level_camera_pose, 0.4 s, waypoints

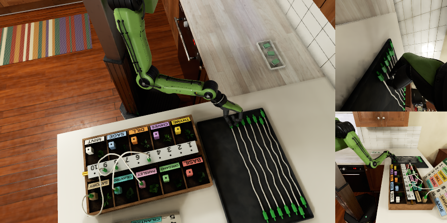R 290 976 397, 12 76 -64, 99 -3 16, 0, tips 16 36 123, 16 59 124, 6 43 74, -10 40 66. Base. Camera 1934, -2 90 43, 100 2 0
R572744349512576436599497516000t500500500i500500500m500500500r500500500 B500500500

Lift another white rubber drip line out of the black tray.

R572745349513576436599496516006t500495501i500502501m500500501r500500501
